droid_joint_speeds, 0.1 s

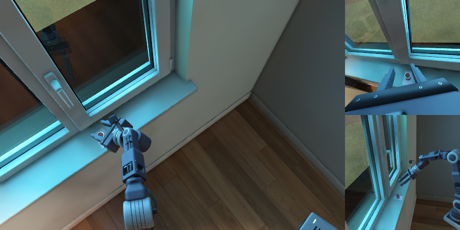R joints 1 13 10 100 55 45 -84, 537 182 164, 40 66 -63, 85 -52 0, 50. Camera 151 -76 1198, 39 -1 -92, -2 -100 0

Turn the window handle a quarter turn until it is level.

[-0.31, -0.37, -0.05, -0.43, -0.77, 0.19, 1.32, 0.54]
